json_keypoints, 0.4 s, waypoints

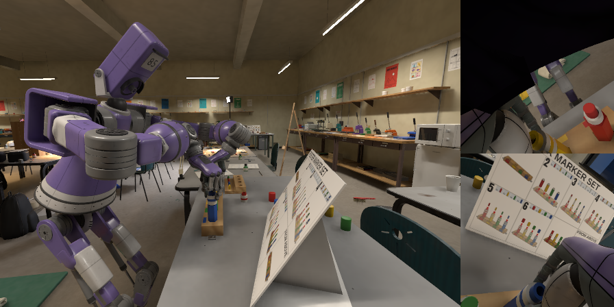R 476 -84 944, 0 0 -100, 91 -40 0, 15, tips 16 25 124, 16 67 126, 6 45 63, -10 43 56. L 445 71 944, 0 0 -100, 98 21 0, 15, tips 16 -25 124, 15 -66 126, 6 -45 63, -10 -43 56. Base. Camera 649 -716 1181, -17 97 -15, 99 17 -1
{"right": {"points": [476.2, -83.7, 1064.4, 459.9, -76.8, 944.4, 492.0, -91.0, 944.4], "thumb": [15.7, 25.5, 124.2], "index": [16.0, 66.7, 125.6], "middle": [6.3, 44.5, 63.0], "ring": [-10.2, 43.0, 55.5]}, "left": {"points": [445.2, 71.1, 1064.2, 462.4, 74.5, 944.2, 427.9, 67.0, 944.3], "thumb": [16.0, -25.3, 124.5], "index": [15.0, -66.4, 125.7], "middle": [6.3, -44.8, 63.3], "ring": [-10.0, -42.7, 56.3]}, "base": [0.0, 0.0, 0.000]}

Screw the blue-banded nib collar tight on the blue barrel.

{"right": {"points": [476.7, -83.2, 1064.5, 457.1, -86.4, 944.5, 495.8, -81.1, 944.4], "thumb": [14.2, 22.4, 124.3], "index": [15.8, 69.5, 125.8], "middle": [6.3, 44.6, 63.0], "ring": [-10.2, 43.0, 55.4]}, "left": {"points": [445.3, 71.1, 1064.2, 459.7, 84.3, 944.1, 431.1, 56.8, 944.2], "thumb": [16.0, -21.8, 124.6], "index": [14.8, -69.4, 125.9], "middle": [6.2, -44.4, 63.3], "ring": [-10.0, -41.7, 56.3]}, "base": [0.1, 0.0, 0.000]}
